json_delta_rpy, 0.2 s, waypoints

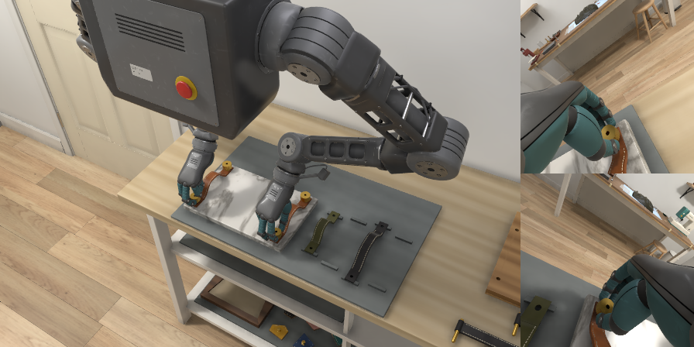R 72 -126 56, -1 -1 -100, -99 15 0, 19, tips 15 30 124, 24 64 125, 6 65 125, -10 43 56. L 70 133 56, 1 -1 -100, 100 6 1, 19, tips 16 -29 124, 24 -63 126, 7 -64 125, -10 -43 56. Base. Camera -665 -621 1094, 59 43 -69, 54 -84 -6

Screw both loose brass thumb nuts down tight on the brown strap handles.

{"right": {"position": {"x": -1.0, "y": 1.3, "z": 0.0}, "rotation": {"roll": 0.5, "pitch": -0.1, "yaw": -31.1}, "grip": 0.05, "thumb": {"thumb_x": 0.3, "thumb_y": 9.2, "thumb_z": -2.5}, "index": {"index_x": -0.7, "index_y": -3.8, "index_z": -1.5}, "middle": {"middle_x": 0.6, "middle_y": -4.0, "middle_z": -1.3}, "ring": {"ring_x": 0.0, "ring_y": 0.1, "ring_z": -0.1}}, "left": {"position": {"x": -1.3, "y": -0.9, "z": 0.0}, "rotation": {"roll": 0.5, "pitch": 0.4, "yaw": -31.9}, "grip": 0.06, "thumb": {"thumb_x": -0.4, "thumb_y": -10.9, "thumb_z": -3.1}, "index": {"index_x": -1.1, "index_y": 6.0, "index_z": -1.8}, "middle": {"middle_x": -0.1, "middle_y": 3.0, "middle_z": -0.5}, "ring": {"ring_x": 0.0, "ring_y": 0.1, "ring_z": 0.1}}, "base": {"forward": 0.0, "left": -0.2, "turn_left": 0.0}}
